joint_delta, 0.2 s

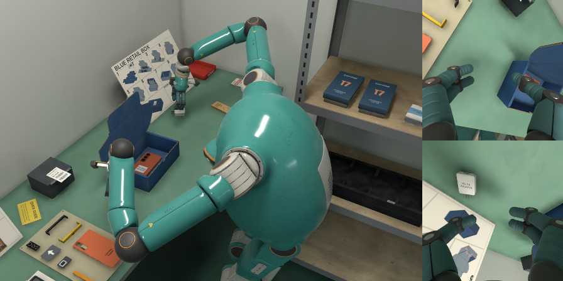R joints 69 104 -63 118 -85 58 94, 434 -398 101, 22 9 -97, -48 87 -3, 52, tips 0 -35 133, 12 34 133, -12 34 134. L joints 64 56 -36 122 -117 87 -7, 492 133 126, 38 -25 -89, 20 -92 35, 65, tips 0 41 141, 12 -40 142, -12 -40 142. Torso joints 444. Base. Camera -107 1117 1201, 19 -75 -63, -97 -24 -1

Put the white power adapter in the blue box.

R467529487472509432537501t500499500i500500499m500500499 L500499499499500500500500t500500500i500500500m500500500 B500500500
